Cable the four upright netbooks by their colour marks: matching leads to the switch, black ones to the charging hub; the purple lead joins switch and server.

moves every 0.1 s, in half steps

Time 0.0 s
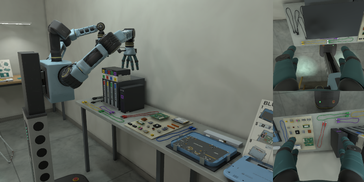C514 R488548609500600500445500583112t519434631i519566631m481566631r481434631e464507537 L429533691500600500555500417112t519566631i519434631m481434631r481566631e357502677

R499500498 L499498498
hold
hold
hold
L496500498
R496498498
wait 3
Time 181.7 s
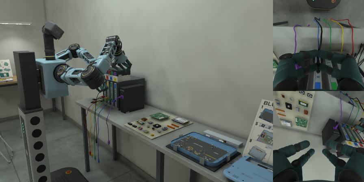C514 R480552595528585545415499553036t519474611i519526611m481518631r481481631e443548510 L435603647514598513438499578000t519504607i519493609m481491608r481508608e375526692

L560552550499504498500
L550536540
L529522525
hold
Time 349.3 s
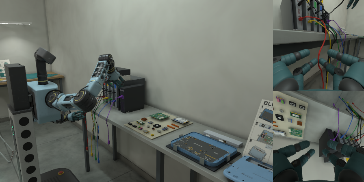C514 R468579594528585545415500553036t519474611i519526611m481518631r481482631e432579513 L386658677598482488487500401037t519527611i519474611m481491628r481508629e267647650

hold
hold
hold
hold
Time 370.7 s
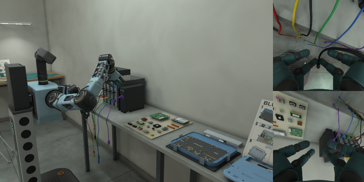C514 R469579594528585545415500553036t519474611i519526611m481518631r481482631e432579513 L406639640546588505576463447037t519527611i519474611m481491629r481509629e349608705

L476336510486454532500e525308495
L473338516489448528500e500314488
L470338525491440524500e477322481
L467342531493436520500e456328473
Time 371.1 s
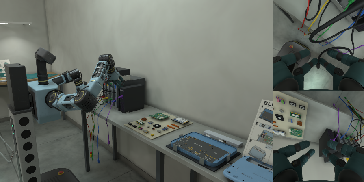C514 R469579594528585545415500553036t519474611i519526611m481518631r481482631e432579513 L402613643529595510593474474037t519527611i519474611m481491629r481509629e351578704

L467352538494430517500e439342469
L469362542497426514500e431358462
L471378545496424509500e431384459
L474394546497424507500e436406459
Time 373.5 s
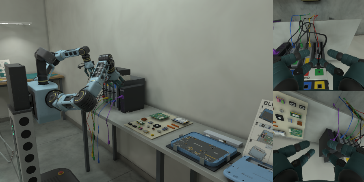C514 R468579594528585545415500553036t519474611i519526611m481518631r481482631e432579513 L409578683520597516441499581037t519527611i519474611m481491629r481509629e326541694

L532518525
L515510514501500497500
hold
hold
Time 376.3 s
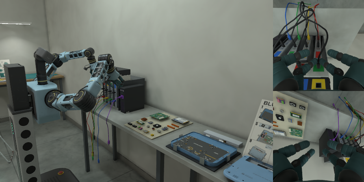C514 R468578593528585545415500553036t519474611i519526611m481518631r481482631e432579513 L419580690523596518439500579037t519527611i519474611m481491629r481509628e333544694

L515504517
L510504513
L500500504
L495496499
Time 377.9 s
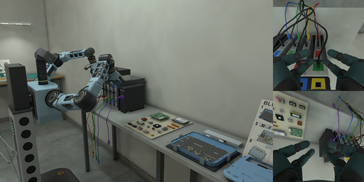C514 R468579594528585545415500553036t519474611i519526611m481518631r481482631e432579513 L419580691523596518438500579037t519527611i519474611m481480628r481520628e332544694

hold
hold
hold
hold
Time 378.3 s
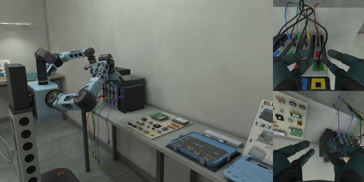C514 R468579594528585545415500553036t519474611i519526611m481518631r481482631e432579513 L419580691523596518438500579037t519527611i519474611m481481631r481519631e332544694

hold
hold
hold
hold
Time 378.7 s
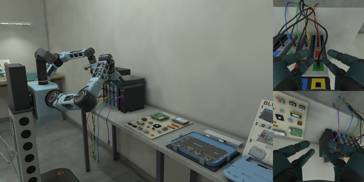C514 R468579594528585545415500553036t519474611i519526611m481518631r481482631e432579513 L419580691523596518438500579037t519527611i519474611m481482631r481519631e332544694

R481524511 L489476493
R462550523 L476454491500502500500
R435572544496498498500 L452440501498510497500
R412578560493496497500 L426444521498518492500e428496527
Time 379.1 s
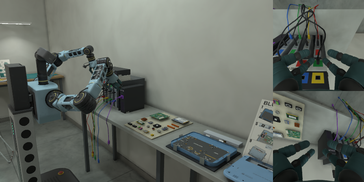C514 R464585597528585544415500553036t519474611i519526611m481518631r481482631e431581512 L416574690524595518440500580037t519527611i519474611m481482631r481519631e330542693

R392568576488494496500 L402468554497524488500e394516552
R378554585484494496500 L388496578497528488500e373540564
R371538589480490493500e532420577 L381518593499528487500e366564568
R366532587474488492500e529398604 L381528597502526485500e367580561
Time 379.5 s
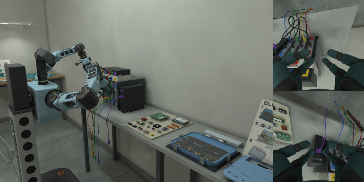C514 R445596611530588538414508550036t519474611i519526611m481518631r481482631e435575519 L399571701533593512453505588037t519527611i519474611m481482631r481519631e310547703

R363534579468484489500e522386629 L380530595506524483500e368592549
R363546571460480487500e510388653 L378528592510522482500e372602535
R371570554451474485500e498404664 L379528586516518484500
R382594536447470485500e491428671 L387526579519514484500
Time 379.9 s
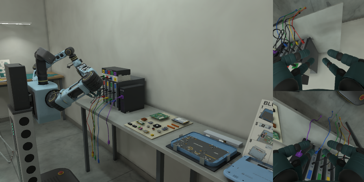C514 R423603623534592521411524538036t519474611i519526611m481518631r481482631e437556542 L380576716545588511466506594037t519527611i519474611m481482631r481519631e288564710

R403618516446466488500e486458664 L405522566514508489500
R421634501447464490500e485486658 L428514550510504494500
R440646489449464493500e487512650 L455508529506502499500
R452650482452464494500e486534644
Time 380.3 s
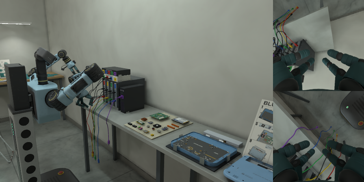C514 R409625624539592499408539510036t519474611i519526611m481518631r481482631e435551569 L366579726551585515470501595037t519527611i519474611m481482631r481519631e277577710

R462652479456464496500e483550636
R468654477457462498500e479566632
R473654479460462499500e473578623
R477656481461460500500
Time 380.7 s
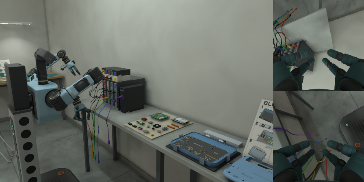C514 R403651621543589483410539480036t519474611i519526611m481518631r481482631e432561593 L365579727550585516470500595037t519527611i519474611m481482631r481519631e277577710

R479656485463458501500
R482656485465456500500
R483656491466452502500e461634575
R485658498469448502500e476660545 Le500500500
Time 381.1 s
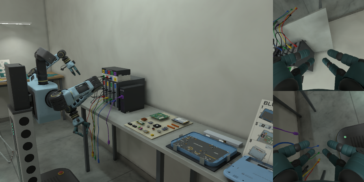C514 R400678619549584475419532450036t519474611i519526611m481518631r481482631e425580609 L365579727550585516470500595037t519527611i519474611m481482631r481519631e277577710

R484658505470444504500e482682517
R486656511472440503500e480686493 L501498497
R485650518476434503500e468668482
R485640525479430501500e459650474
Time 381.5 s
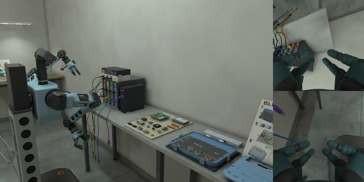C514 R398704621555580477441518421036t519474611i519526611m481518631r481482631e421610611 L365579727550585516470500595037t519527611i519474611m481482631r481519631e277577710

R485624533484426500500e453624472
R486608539489424497500e455606468
R488590542494424494500e459588466
R489576544499424491500e464574463
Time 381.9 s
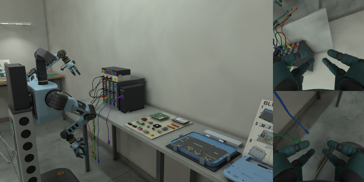C514 R395722627561579492474511404036t519474611i519526611m481518631r481482631e413630606 L365579727550585516470500595037t519527611i519474611m481482631r481519631e277577710

R488558547502424487500e470562462
R491546547507426484500e478554460
R493534544509426480500e485548460
R494526541513428476500e490544457
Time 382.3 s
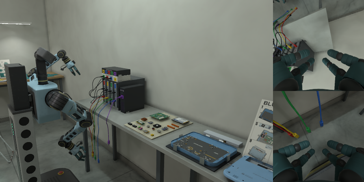C514 R393732635564574520518511402036t519474611i519526611m481518631r481482631e408640600 L365579727550585516470500595037t519527611i519474611m481482631r481519631e277577710

R497518537516430472500e491542454
R500512535515432467500e493538453
R501508529518434464500e494536450
R503504524519438461500e492534449
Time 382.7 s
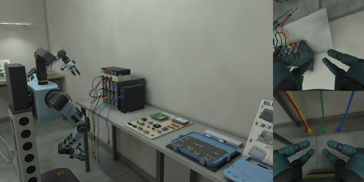C514 R392735644560559554561511421036t519474611i519526611m481518631r481482631e406646593 L365579727550585516470500595037t519527611i519474611m481482631r481519631e277577710

R504502519519440458500e492532451
R509500515518448459500e490528457
R520500525514464468500e495518468
R529500536e499510482
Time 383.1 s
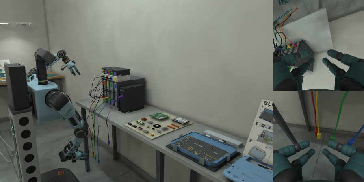C514 R392735648551540576583502444036t519474611i519526611m481518631r481482631e404651586 L365579727550585516470500595037t519527611i519474611m481482631r481519631e277577710

R527500533503492493500e502504492
hold
hold
R504498500
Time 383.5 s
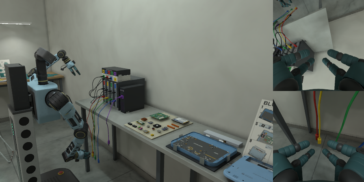C514 R395735652549538578585500447036t519474611i519526611m481518631r481482631e404652585 L365579727550585516470500595037t519527611i519474611m481482631r481519631e277577710

hold
hold
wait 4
R502500499 L501498495
hold
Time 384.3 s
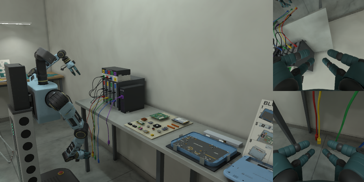C514 R395735652549538578585500447036t519474611i519526611m481518631r481482631e404651585 L365579727550585516470500595037t519527611i519474611m481482631r481519631e277577710

hold
hold
hold
R512500516505500497500 L499498498
R525500534507500496500e483508499
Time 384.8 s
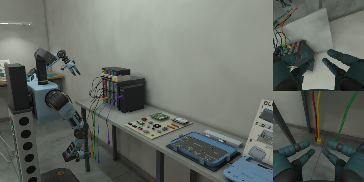C514 R396735653549537579585500447036t519474611i519526611m481518631r481482631e404651585 L366579727550585516470500595037t519527611i519474611m481482631r481519631e277577710

R532498542507500496500e481508495
R529498541e485508495
R527498537e486506497
R522498533e490506499
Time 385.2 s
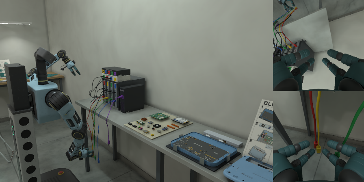C514 R401735660550534580585500447036t519474611i519526611m481518631r481482631e401653584 L366579727550585516470500595037t519527611i519474611m481482631r481519631e277577710

R516498523
hold
hold
hold
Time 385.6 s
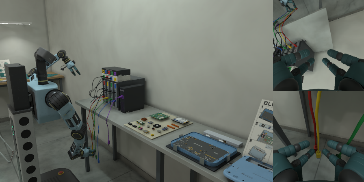C514 R403735663550534580585500447036t519474611i519526611m481518631r481482631e400653584 L366579727550585516470500595037t519527611i519474611m481482631r481519631e277577710

hold
hold
hold
hold
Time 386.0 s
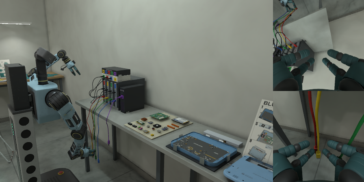C514 R403735663550534580585500447036t519474611i519526611m481518631r481482631e400653584 L366579727550585516470500595037t519527611i519474611m481482631r481519631e277577710

hold
hold
hold
hold
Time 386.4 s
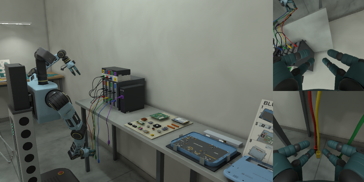C514 R403735663550534580585500447036t519474611i519526611m481518631r481482631e400653584 L366579727550585516470500595037t519527611i519474611m481482631r481519631e277577710

hold
hold
hold
hold
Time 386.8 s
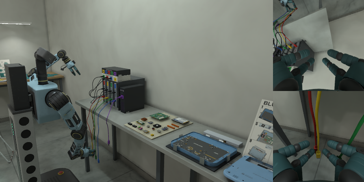C514 R403735663550534580585500447036t519474611i519526611m481518631r481482631e400653584 L366579727550585516470500595037t519527611i519474611m481482631r481519631e277577710

hold
hold
hold
hold
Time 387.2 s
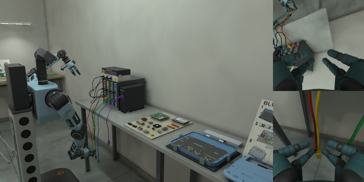C514 R403735663550534580585500447036t519474611i519526611m481518631r481482631e400653584 L366579727550585516470500595037t519527611i519474611m481482631r481519631e277577710

hold
R501500502501502502500
hold
hold
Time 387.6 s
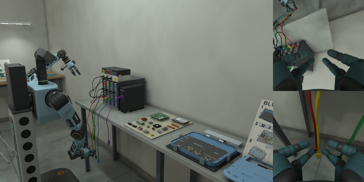C514 R403735663550534579584501446036t519474611i519526611m481518631r481482631e400653585 L366579727550585516470500595037t519527611i519474611m481482631r481519631e277577710

R499498498500500500500
hold
hold
hold
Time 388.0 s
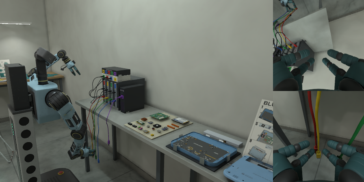C514 R403735663550534579584500446036t519474611i519526611m481518631r481482631e400653585 L366579727550585516470500595037t519527611i519474611m481482631r481519631e277577710

Rm500485497r500516496
Rm500479491r500520491
Rm500480491r500520491
Rm500481489r500519489
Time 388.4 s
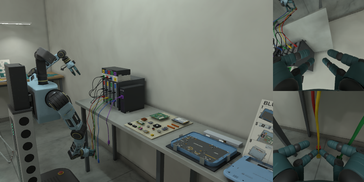C514 R403735663550534579584500446036t519474611i519526611m481509629r481491628e400653585 L366579727550585516470500595037t519527611i519474611m481482631r481519631e277577710

Rm500481489
hold
hold
hold
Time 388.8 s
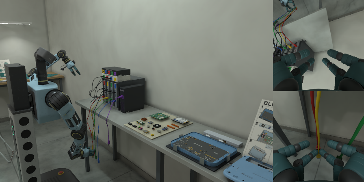C514 R403735663550534579584500446036t519474611i519526611m481509629r481492628e400653585 L366579727550585516470500595037t519527611i519474611m481482631r481519631e277577710

hold
hold
R507496484e517504478
R515492470e533504462
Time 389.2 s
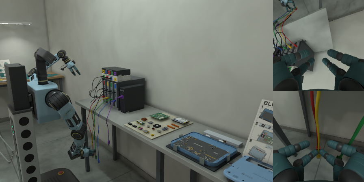C514 R403735663550534579584500446036t519474611i519526611m481509629r481492628e401653584 L366579727550585516470500595037t519527611i519474611m481482631r481519631e277577710

R524488458e545502454
R527486460
R534486475
R540488490
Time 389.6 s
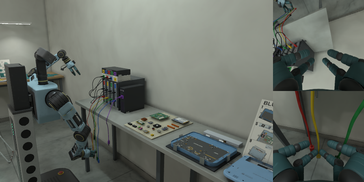C514 R407733657550535579584500446036t519474611i519526611m481509629r481492628e408653577 L366579727550585516470500595037t519527611i519474611m481482631r481519631e277577710

R544488507
R544490518
R540492527
R535494535
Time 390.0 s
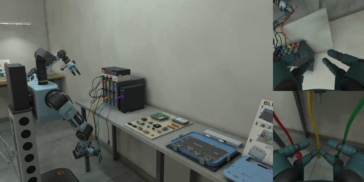C514 R415731659550534579584501446036t519474611i519526611m481509629r481492628e412651577 L366579727550585516470500595037t519527611i519474611m481482631r481519631e277577710

R522496540
R509496546
R494498545
R482500544
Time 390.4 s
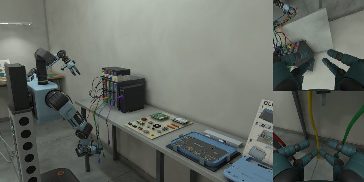C514 R417731667550534579584500446036t519474611i519526611m481509629r481492628e409651582 L366579727550585516470500595037t519527611i519474611m481482631r481519631e277577710

R472500535
R465502528
R461502521
R462502518
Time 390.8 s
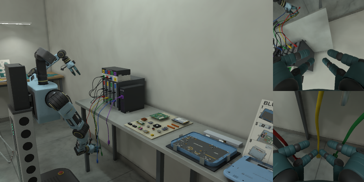C514 R413731672550534579584500446036t519474611i519526611m481509629r481492628e402652586 L366579727550585516470500595037t519527611i519474611m481482631r481519631e277577710

R472500512
R483500506
hold
hold
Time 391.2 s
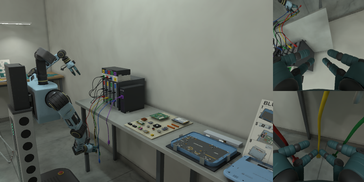C514 R408732674550534579584500446036t519474611i519526611m481509629r481492628e399652588 L366579727550585516470500595037t519527611i519474611m481482631r481519631e277577710

hold
hold
hold
hold
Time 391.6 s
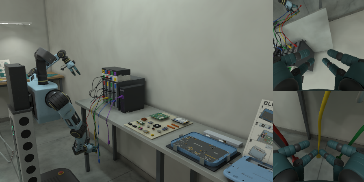C514 R408732674550534579584500446036t519474611i519526611m481509629r481492628e399652588 L366579727550585516470500595037t519527611i519474611m481482631r481519631e277577710

hold
hold
hold
hold
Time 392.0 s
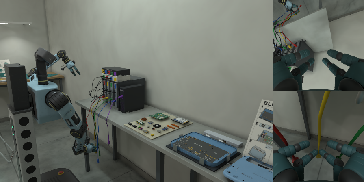C514 R408732674550534579584500446036t519474611i519526611m481509629r481492628e399652588 L366579727550585516470500595037t519527611i519474611m481482631r481519631e277577710

hold
hold
hold
hold
